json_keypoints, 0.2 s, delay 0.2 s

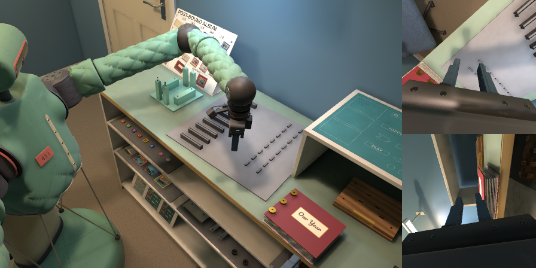R 987 -230 902, 58 81 1, 9 -5 -99, 26. L 777 110 991, -1 0 -100, -8 100 1, 37. Base. Camera 822 -704 1758, -14 73 -67, 98 20 1
{"right": {"points": [917.2, -327.0, 901.3, 985.4, -228.4, 924.9, 989.4, -230.9, 879.2]}, "left": {"points": [777.2, 109.1, 1111.4, 774.4, 137.9, 991.5, 778.7, 81.5, 991.2]}, "base": [0.0, 0.0, 0.000]}

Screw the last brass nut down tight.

{"right": {"points": [917.5, -327.2, 900.8, 985.6, -228.6, 924.5, 989.6, -231.1, 878.8]}, "left": {"points": [753.4, 135.6, 1122.6, 749.5, 164.7, 1002.9, 753.8, 108.3, 1002.4]}}
